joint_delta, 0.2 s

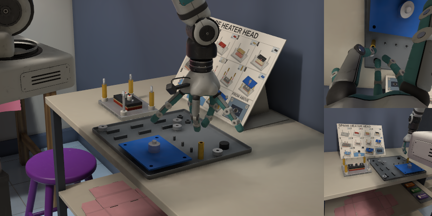R joints 27 36 116 1 28 -61, 472 -212 98, 0 0 -100, 84 54 0, 22, tips 0 -19 147, 113 -37 129, 11 15 147, -11 15 147, -113 -37 129. Torso joints 780. Base. Camera -484 -1125 645, 63 69 -36, 74 -67 1

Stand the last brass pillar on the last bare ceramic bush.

R518517492491490490501t500499500i499500500m500500500r500500500l501500500 B500500500
